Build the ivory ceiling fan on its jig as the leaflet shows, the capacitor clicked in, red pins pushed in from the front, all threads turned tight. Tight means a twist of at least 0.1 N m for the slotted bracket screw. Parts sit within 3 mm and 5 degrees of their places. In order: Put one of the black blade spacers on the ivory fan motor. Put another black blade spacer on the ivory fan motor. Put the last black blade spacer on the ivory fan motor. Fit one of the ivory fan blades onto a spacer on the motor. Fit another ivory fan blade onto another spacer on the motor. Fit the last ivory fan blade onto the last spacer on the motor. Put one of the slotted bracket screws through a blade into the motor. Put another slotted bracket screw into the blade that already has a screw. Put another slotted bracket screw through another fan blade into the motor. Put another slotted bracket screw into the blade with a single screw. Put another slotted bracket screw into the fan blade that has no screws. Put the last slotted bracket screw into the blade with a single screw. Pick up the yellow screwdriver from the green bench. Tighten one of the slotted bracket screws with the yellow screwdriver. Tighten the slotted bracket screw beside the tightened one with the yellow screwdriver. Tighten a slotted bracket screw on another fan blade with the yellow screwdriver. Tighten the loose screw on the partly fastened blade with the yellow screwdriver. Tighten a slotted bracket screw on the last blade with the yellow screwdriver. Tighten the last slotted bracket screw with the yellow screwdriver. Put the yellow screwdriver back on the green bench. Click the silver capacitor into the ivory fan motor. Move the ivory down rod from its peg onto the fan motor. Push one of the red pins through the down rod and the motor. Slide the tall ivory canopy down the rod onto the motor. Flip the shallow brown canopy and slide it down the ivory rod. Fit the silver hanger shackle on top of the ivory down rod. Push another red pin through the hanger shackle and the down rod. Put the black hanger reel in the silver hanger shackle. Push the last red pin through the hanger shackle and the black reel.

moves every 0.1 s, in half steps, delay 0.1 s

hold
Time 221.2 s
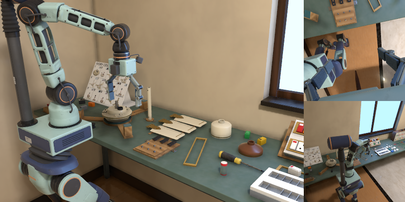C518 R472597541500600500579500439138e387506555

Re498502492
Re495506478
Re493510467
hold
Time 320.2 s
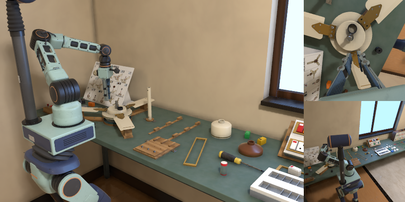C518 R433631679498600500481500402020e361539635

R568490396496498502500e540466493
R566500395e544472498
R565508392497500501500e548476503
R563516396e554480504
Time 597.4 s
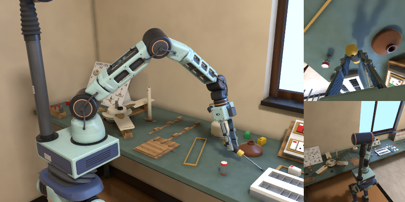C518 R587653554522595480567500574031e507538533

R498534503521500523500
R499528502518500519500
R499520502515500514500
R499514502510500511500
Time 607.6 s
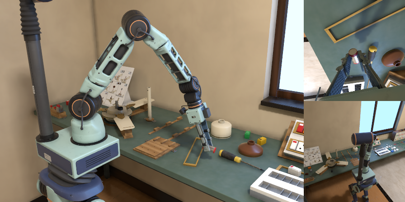C518 R557650553528596490548495588024e488520528

R417488594515500517500
R419486595514502519500
R419486595516502520500
R418488597516502520500
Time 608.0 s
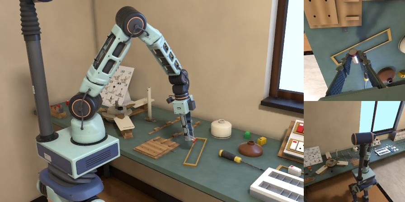C518 R537647577514599501549492587024e483516531

R418488597516502520500
R416486596516502520500e508504503
R417486594517502521500
R420486593517502521500
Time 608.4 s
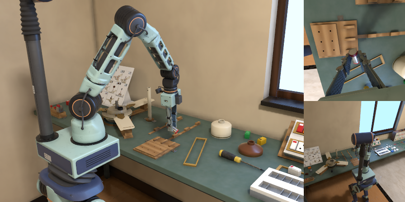C518 R519644597500599512552489585024e483517532

R418486597517502521500
R417486598516502523500
R419486595518502524500
R422486595518504524500
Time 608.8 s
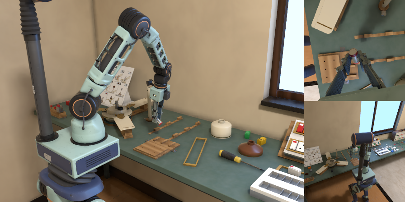C518 R500641618484596524555488583024e488520536

R419486595518504524500
R418486597517504525500
R419486595519504526500
R419486595520504528500
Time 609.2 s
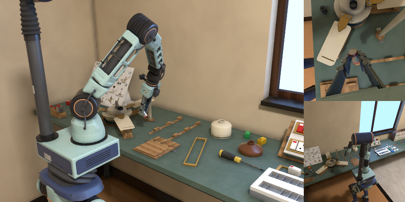C518 R482638639468588536560489580024e495527542

R420486593519506529500
R419484595518506531500
R421486596519504534500
R423486593522504536500
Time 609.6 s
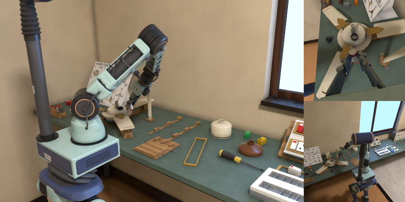C518 R466635657453575547564492577024e502535548

R433490581521506538500
R448496562518504535500
R470510538512502525500
R490524515508502510500
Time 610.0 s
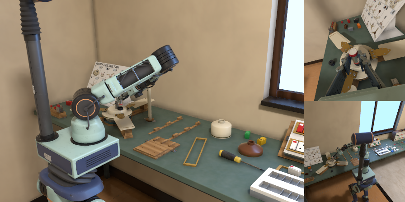C518 R452635674437553557567500574024e515560556

R498520503
hold
R501502498500500500500
hold
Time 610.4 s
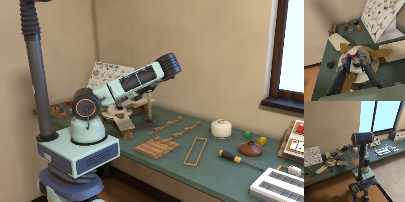C518 R452637674437551558567500574024e517564556

hold
R500504500
R502508501
R502512501498500499500
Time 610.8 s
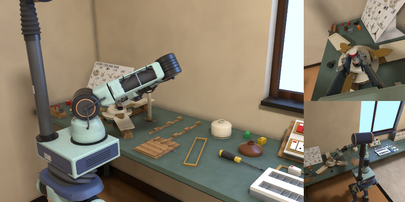C518 R452638674437551558567500574024e517564556

R501512498
R498510499
R500510500
R500512500
